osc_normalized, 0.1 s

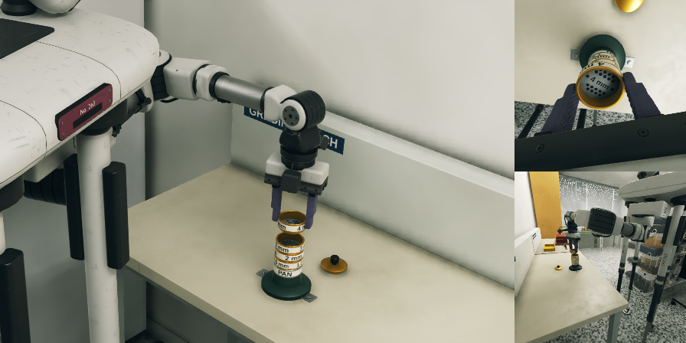R 501 -352 151, -1 1 -100, 0 -100 -1, 55. Base. Camera -873 -732 978, 84 28 -46, 34 -94 5

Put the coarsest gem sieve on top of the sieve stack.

[-0.013, -0.002, -0.030, 0.000, 0.000, 0.000, 0.17, 0.000, 0.000, 0.000]
